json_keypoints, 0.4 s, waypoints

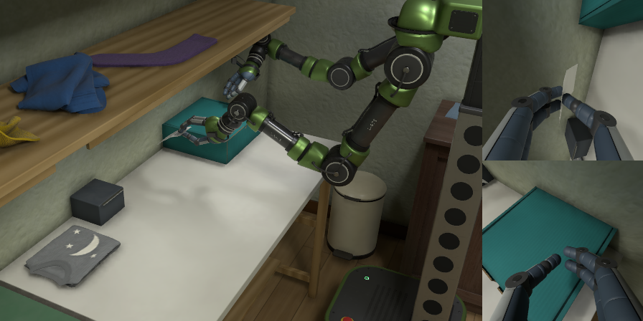R 774 -105 158, 48 42 -77, 66 -75 0, 4, tips 0 -11 146, 12 10 146, -12 10 147. L 743 275 175, 96 7 -25, -25 -2 -97, 0, tips 0 6 145, 12 -7 146, -12 -7 146. Base. Camera -144 1739 1040, 37 -79 -49, -90 -44 3
{"right": {"points": [716.2, -156.0, 249.7, 766.5, -96.5, 157.6, 782.1, -114.4, 157.6], "thumb": [0.0, -11.0, 145.6], "index": [11.5, 9.8, 146.5], "middle": [-11.5, 9.9, 147.0]}, "left": {"points": [627.3, 267.3, 205.7, 740.5, 275.1, 165.5, 745.6, 275.6, 184.8], "thumb": [0.0, 6.3, 144.9], "index": [11.5, -6.6, 146.5], "middle": [-11.5, -6.8, 145.9]}, "base": [0.0, 0.0, 0.000]}

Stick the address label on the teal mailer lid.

{"right": {"points": [726.2, -162.9, 253.8, 775.0, -101.4, 162.2, 787.0, -121.8, 158.0], "thumb": [0.0, -11.2, 145.7], "index": [11.5, 10.4, 146.6], "middle": [-11.5, 9.8, 147.0]}, "left": {"points": [629.3, 192.4, 205.7, 742.5, 200.3, 165.4, 747.6, 200.7, 184.8], "thumb": [0.0, -0.6, 142.0], "index": [11.5, 0.5, 143.3], "middle": [-11.5, 0.2, 142.8]}, "base": [-0.1, -0.1, 0.000]}
